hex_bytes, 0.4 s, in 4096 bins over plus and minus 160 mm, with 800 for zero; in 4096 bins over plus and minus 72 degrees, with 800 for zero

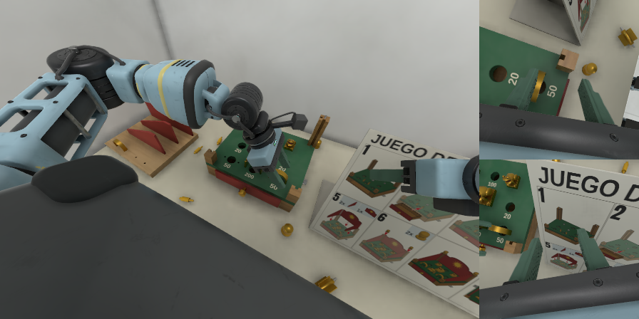R 295 259 166, 3 82 58, 100 0 -5, 49. L 114 353 231, 52 83 -20, -37 0 -93, 57. Base. Camera 506, 0 78 62, 100 0 0

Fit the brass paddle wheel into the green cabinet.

8008008008008008008D3A29BA09818F07CD6947C3800800800
